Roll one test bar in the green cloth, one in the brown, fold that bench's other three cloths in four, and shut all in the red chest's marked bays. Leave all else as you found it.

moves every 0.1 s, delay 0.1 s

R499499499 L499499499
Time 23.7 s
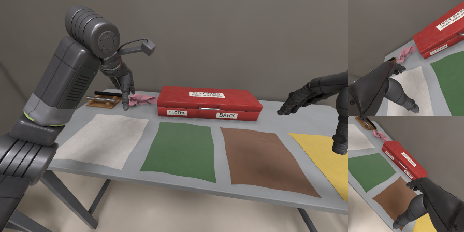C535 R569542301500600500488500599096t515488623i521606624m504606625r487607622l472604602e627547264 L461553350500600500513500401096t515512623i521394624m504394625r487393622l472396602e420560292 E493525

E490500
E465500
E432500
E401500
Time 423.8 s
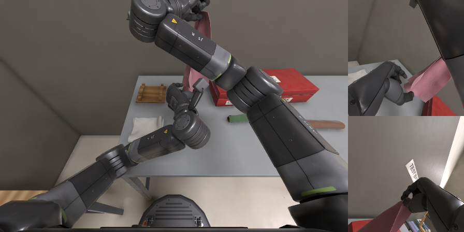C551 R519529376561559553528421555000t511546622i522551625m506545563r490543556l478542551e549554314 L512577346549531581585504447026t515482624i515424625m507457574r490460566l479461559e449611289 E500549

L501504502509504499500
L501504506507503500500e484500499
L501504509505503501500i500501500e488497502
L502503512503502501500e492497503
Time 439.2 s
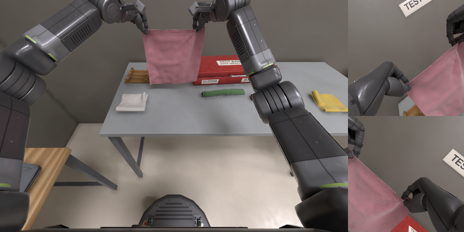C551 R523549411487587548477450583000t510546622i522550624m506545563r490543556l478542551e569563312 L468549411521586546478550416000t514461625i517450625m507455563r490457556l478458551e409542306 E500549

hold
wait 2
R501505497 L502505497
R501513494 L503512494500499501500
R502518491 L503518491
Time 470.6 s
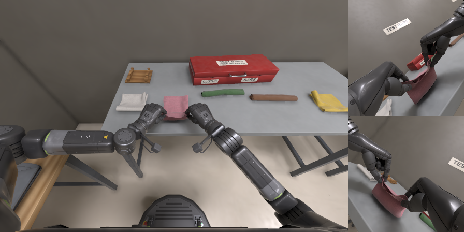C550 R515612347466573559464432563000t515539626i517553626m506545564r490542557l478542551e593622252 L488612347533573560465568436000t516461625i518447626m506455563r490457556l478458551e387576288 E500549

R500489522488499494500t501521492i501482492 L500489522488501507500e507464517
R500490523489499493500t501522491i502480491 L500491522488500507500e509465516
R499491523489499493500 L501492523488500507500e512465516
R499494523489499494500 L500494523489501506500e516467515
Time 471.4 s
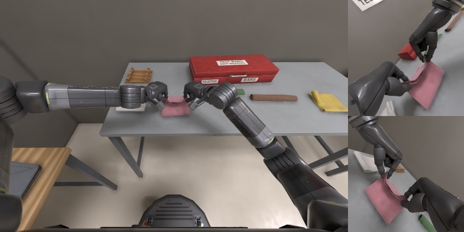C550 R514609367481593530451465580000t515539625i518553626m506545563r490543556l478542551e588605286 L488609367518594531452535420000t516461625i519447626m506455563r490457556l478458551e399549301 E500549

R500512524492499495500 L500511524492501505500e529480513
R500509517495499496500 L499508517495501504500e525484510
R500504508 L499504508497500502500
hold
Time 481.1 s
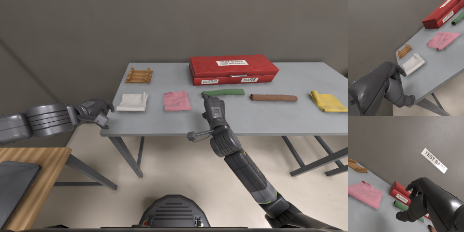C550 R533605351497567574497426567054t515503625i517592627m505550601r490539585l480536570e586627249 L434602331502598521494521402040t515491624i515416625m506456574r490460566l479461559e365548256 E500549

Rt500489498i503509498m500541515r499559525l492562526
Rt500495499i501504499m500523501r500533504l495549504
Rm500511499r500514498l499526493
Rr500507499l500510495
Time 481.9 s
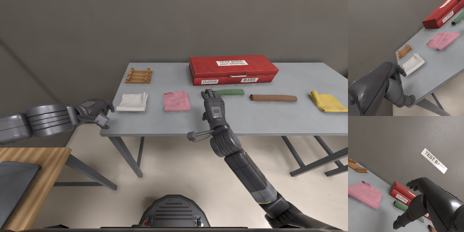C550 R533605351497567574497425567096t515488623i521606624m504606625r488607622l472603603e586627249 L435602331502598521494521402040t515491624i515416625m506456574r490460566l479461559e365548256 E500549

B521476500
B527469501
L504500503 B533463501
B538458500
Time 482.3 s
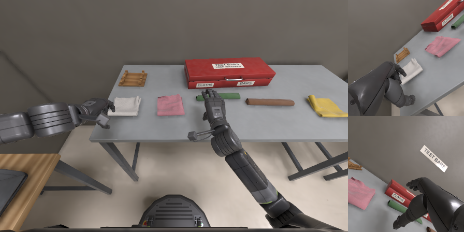C550 R534605351497567574497426567096t515488623i521606624m504606625r488607622l472603603e585626247 L435602331501598521494521402040t515491624i515416625m506456574r490460566l479461559e364547255 E500549

B541455500
B542453501
B543452501
B544452501
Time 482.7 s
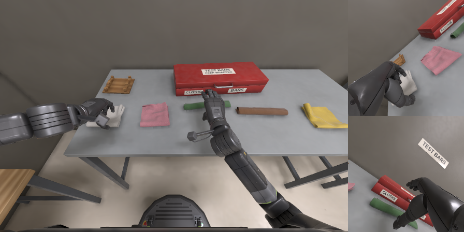C550 R533605351497567574497426567096t515488623i521606624m504606625r488607622l472603603e583626246 L435602331502598521494521402040t515491624i515416625m506456574r490460566l479461559e363548254 E500549

B541454500
B538457500
B534461500
B529468501
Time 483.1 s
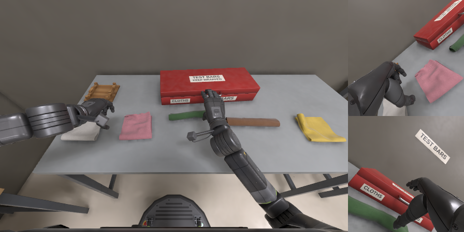C551 R533605351497567574497426567096t515488623i521606624m504606625r488607622l472603603e585626248 L434602330501598521494521402040t515491624i515416625m506456574r490460566l479461559e364548255 E500549

B523475501
B516482500
R498498498 B509490500
hold
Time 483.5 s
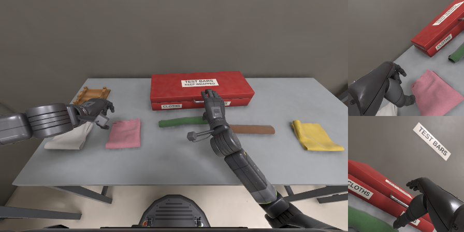C551 R533605351496567574497426567096t515488623i521606624m504606625r488607622l472603603e584626247 L434602330501598521494521402040t515491624i515416625m506456574r490460566l479461559e363548254 E500549

hold
hold
hold
hold
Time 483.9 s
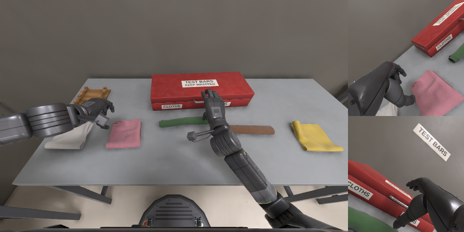C550 R533605351497567574497426567096t515488623i521606624m504606625r488607622l472603603e586627249 L435602331502598521494521402040t515491624i515416625m506456574r490460566l479461559e366548256 E500549

hold
Re514492508
Re528483518
R501500500e532477522
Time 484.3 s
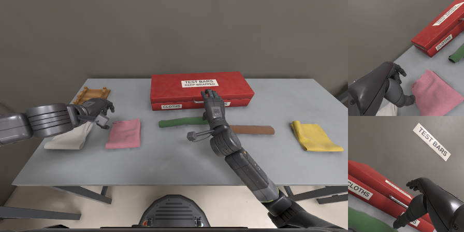C550 R533605351497567574497425567096t515488623i521606624m504606625r488607622l472603603e588625250 L434602331502598521494521402040t515491624i515416625m506456574r490460566l479461559e365548256 E500549

Re530474523
Re527473523
Re524472523
Re521471523
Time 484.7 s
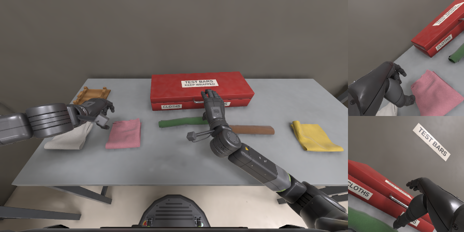C550 R533605351497567575497425566096t515488623i521606624m504606625r488607622l472603603e601615260 L434602331501598521494521402040t515491624i515416625m506456574r490460566l479461559e365548256 E500549

Re519471522
Re515472521
Re510480515
R501499500
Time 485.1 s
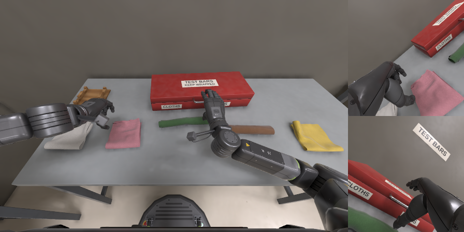C550 R533605351497566575497425566096t515488623i521606624m504606625r488607622l472603603e609602269 L434602331501598521494521402040t515491624i515416625m506456574r490460566l479461559e365548256 E500549

hold
hold
R500500500t500504501i500495501m500495500r500495500l500497501
R500500502t500507501i500493501m500492500r500492500l500495502
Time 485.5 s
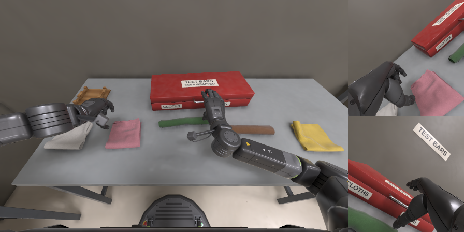C550 R533605351497567574497426567096t515488623i521606624m504606625r488606622l472602603e610600271 L434602331501598521494521402040t515491624i515416625m506456574r490460566l479461559e365548256 E500549

R501501504501499500500t500508501i500493501m500489500r500489500l500495503
R501501505t500508500i500493500m500493500r500494500l500495502
R501502506501499500500t500511500i500489500m500491500r500492500l500495502
R500502507t500512500i500489500m500493500r500493500l500495502
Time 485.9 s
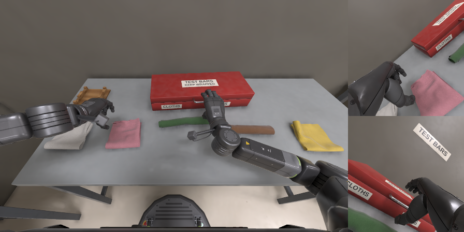C550 R533606353496566575496425566081t515499624i521595626m504595625r488595622l473594608e610600271 L434602331502598521494521402040t515491624i515416625m506456574r490460566l479461559e365548256 E500549

R500503508501499500500t500512500i500489500m500489500r500489500l500492501
R500503508t500505500i500498500m500498500r500493500l500495501
R501503508501500501500t501519499i500491500m500494500r500493500l500495500
R501503508501500501500t500503500i500496500r500497500
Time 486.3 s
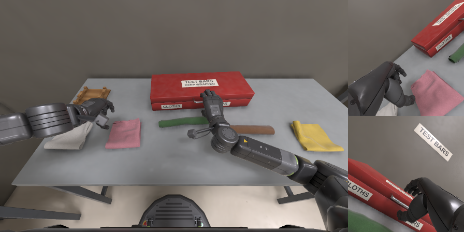C550 R533607356495565576495424565059t515511624i521584626m504586625r488584622l473586609e609600271 L434602331502598521494521402040t515491624i515416625m506456574r490460566l479461559e365548255 E500549

R501505508t500503500i500491500m500490500r500493500l500492500
R500506509t500501500m500488500r500493500l500489500
R500507509t500503500i500494500r500495500l500496500
R500508509t500503500i500494500r500495500l500497500
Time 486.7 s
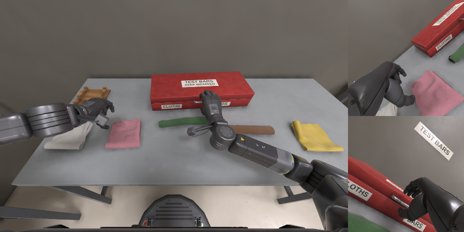C550 R533610360495565576496424564041t515519624i521575626m504574625r488576622l473575610e608601272 L434602331501598521494521402040t515491624i515416625m506456574r490460566l479461559e365548256 E500549

R500507507t500503500i500494500m500496500r500495500l500496500e498499503
R500505505t500503500r500495500l500497500
Rt500504500r500496500l500497500
Rt500501500i500499500
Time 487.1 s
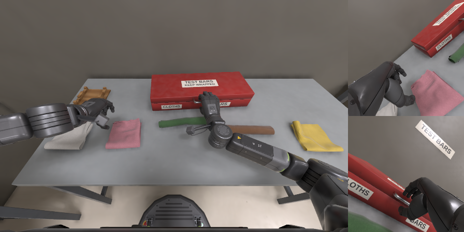C550 R533613363495565576496424564032t515522624i521568626m504569625r488571622l473572610e607602273 L434602331502598521494521402040t515491624i515416625m506456574r490460566l479461559e365548256 E500549

Rt500508499i500496499m500498500
Rt500501500i500500499m499500500
Rt500501500i500499500m500498500r500498500l500498500
R501501502t499500500m500499500
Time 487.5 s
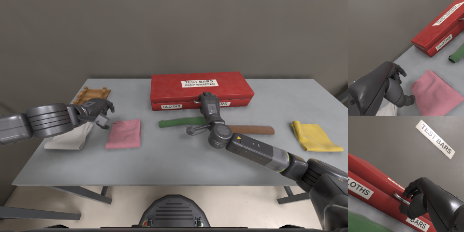C550 R533613363495565576496424564026t515526624i521566625m504568625r488569622l472571610e607602273 L434602331502598521494521402040t515491624i515416625m506456574r490460566l479461559e365548256 E500549

R501503504t500506499i500497500m500498500r500496500l500496500
R500503505t500503500i500498500m500498500
R500504505t500503500i500498500m500499500r500495500l500495500
R500503505t500499501m500498500r500498500l500497500
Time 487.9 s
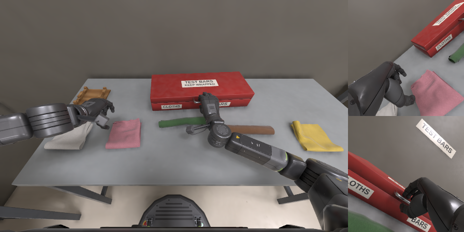C550 R533614365495565576496424565021t515530624i521564625m504565625r488565622l472567610e606602273 L434602331502598521494521402040t515491624i515416625m506456574r490460566l479461559e365548256 E500549

R500502504t500503500i500496500m500495500r500495500l500495500
Ri500495500
R501500501t500504500m500495500
Rt500503500i500496500m500495500r500500499l500497500
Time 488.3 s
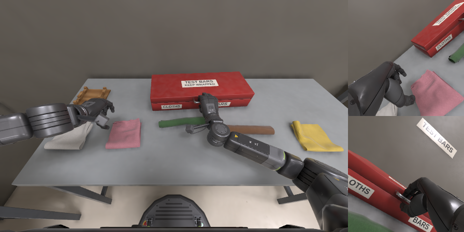C550 R532615366495565576496424564014t515532624i521560625m504561625r488560622l472561610e605603274 L434602331502598521494521402040t515491624i515416625m506456574r490460566l479461559e365548256 E500549

Rt500503500i500497500
Rt500504500
Rt500502499m500500499l500495500
Rt500506498i500496499m500499499
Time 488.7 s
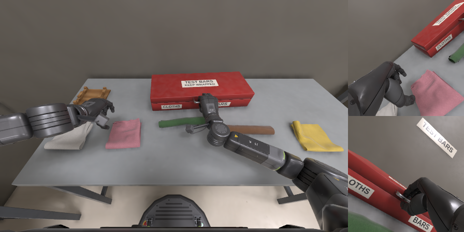C550 R532615366495565576496424564007t515536624i521557626m504557626r488561621l472559610e605603274 L434602331502598521494521402040t515491624i515416625m506456574r490460566l479461559e365548256 E500549

Rt501510496i500494497m500497498r500499500l501498499
Rt501510497l501498499
Ri500494498m500496499l501497499
R500499499r500499500l500498499
hold
